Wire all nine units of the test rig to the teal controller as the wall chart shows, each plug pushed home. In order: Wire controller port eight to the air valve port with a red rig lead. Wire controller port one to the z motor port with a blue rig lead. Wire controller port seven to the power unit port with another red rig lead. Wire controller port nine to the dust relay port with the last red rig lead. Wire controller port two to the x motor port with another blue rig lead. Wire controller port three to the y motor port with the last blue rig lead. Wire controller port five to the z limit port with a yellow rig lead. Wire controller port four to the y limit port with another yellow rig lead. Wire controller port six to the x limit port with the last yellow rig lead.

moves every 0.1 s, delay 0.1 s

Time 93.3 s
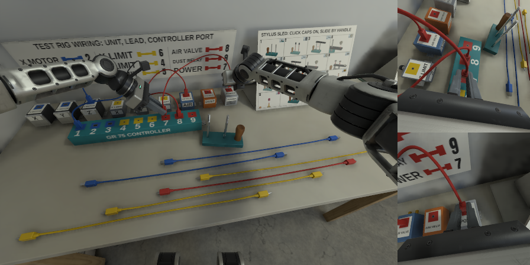C548 R535596406488569571599500517013e575547304 L470597361564576511517500401013e403539293 E500548

R501501500 L500502500501499500500
R502503501501499500500 L500504499
R502505501 L499506499
R501505500 L500506500
R500505500 L501506500
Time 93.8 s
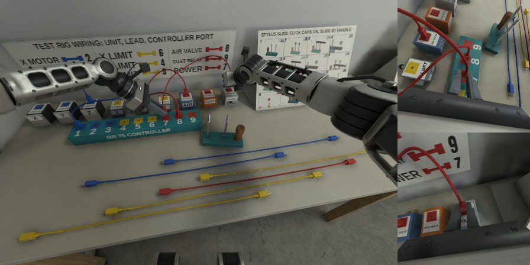C548 R535597406487569571598500518013e576548304 L470599361564576512518501402013e403539293 E500548

R500506500 L500506500
R500506500e497499501 L500505500
R500508500 L500507500
R500509500 L500508500
R500511500 L500510500
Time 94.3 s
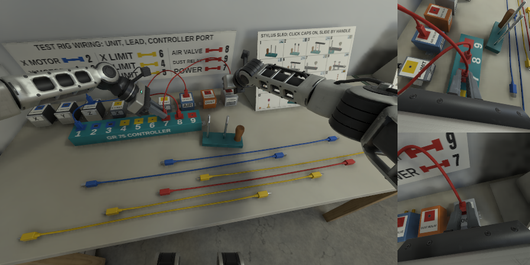C548 R536600406487568572598500518013e575549304 L470602362564576512518501402013e404541293 E500548

R500512500 L500512500
R500514500 L500513500
R500516500 L500515500
R500517500 L500517500
R500514500
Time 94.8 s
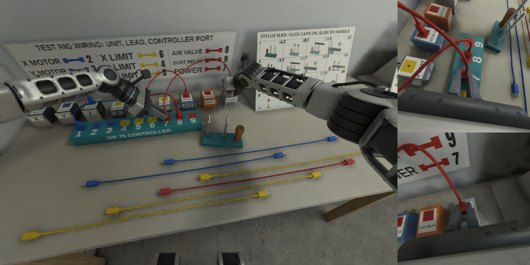C548 R535602406487567573598500518013e575550304 L470603362565575513518501402013e404543294 E500548

hold
hold
R500508500 L500508500
R500503500497500499513 L500503500499500502513
R500502500 L500502500
L500501500
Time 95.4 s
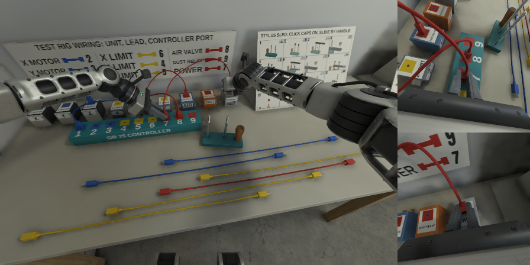C548 R536602406487569572598500518022e575550304 L470603362564576512518501402018e404543293 E500548

hold
hold
hold
R500495496 L497495499
R501489491 L493490498e495491499
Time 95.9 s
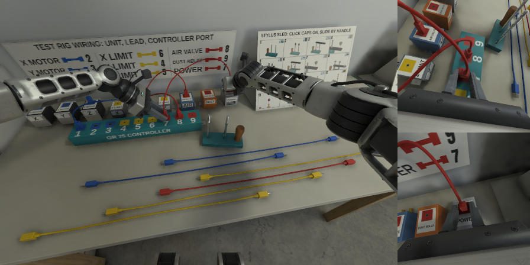C548 R535601405488569571598500518026e575549303 L470603361564576512518501402026e403542292 E500548

R503478486 L490480497
R504469482 L489471495
R505458480e527476495 L489460493
R507453479498499498494e525474493 L492454489499500501500
R513456477496495494500e523475492 L498454484499501504500
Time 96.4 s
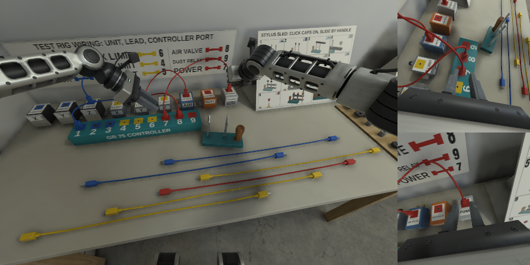C548 R537585397488569571598499518026e587543301 L465587359563576512518501402026e398535289 E500548

R519464474493492490500e522474491 L504459478498501509500
R527477469489489485500 L509470471497500515500
R533487465486485481500 L511481465496500520500e506468500
R538492462485484479500 L513490460495500524500e514462504
R540495461484484479500 L513496457495500527500
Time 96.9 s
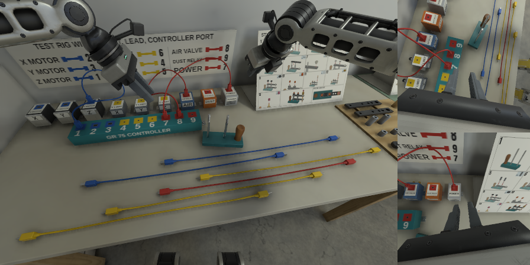C548 R551571380495583556590479538020e599530295 L468570343542590508517500402026e396519286 E500548

R540498461484483479500 L513499456495500529500
R539499461484483478500 L512500457495500529500
R540500461484483478500 L512504458495500528500
R541500462484483478500 L511509459495500527500e549479516
R541500462484484478500 L511519461495500525500e552487516
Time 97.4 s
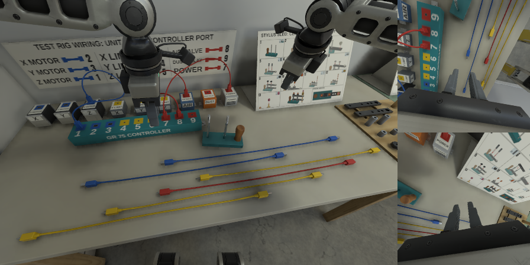C548 R573569359517593533561464570020e608524287 L475571320490599499517501402026e413502292 E500548

R541501462484484478500 L511529464495500523500e554499517
R541506463484484478500 L510540467495500521500e555513519
R540513464484484479500 L509546470496500519500e555522517
R539524465485484480500 L508545474497500516500
R538534466486485480500 L507539478497500514500
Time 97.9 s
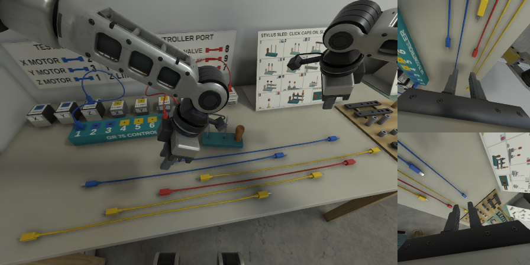C548 R594573339546587516522471593020e616522278 L480590302451587492517500401026e443504302 E500548

R536542467486486480500 L505528484498500510500
R534546469486486482500 L504518489499500506500
R531543472488487483500 L502509495
R527538476490489485500e505511494 L501503498500500501500
R520528482492492489500e502506497
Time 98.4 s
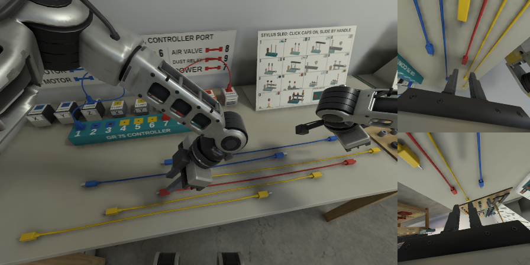C548 R613596323570570513490492599020e622530270 L483602295439579490517500401026e458515304 E500548

R513518488495495493500
R506509494
R501502499499499499500
R500500500
hold
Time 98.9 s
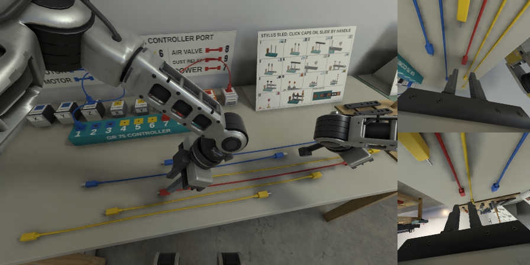C548 R618603318576564513483500599020e623533269 L483602295439579490517500401026e458515304 E500548

L499501500
R503504501 L497505500
R506509501 L495511500
R510516501500500501500 L492518500
R513521502 L490523499
R513520502 L490523499499501500500
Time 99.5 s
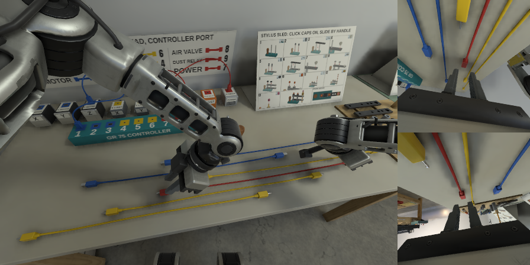C548 R620607319575564513483500599020e623534269 L480606295439579490517500401026e458518305 E500548

R510517502 L492519499
R506512501e500507498 L495513499e493514502
R504507501e501507497 L497508499e493512502
hold
hold
